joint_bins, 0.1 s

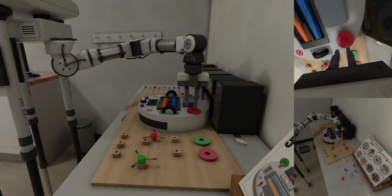R joints -38 100 90 88 80 90 43, 797 -60 126, 0 0 -100, 100 -6 0, 22. Torso joints 639. Base. Camera 720 -696 339, -15 95 -29, 99 15 -2

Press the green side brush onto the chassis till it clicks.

133 129 127 136 127 127 123 85 128 128 128 128
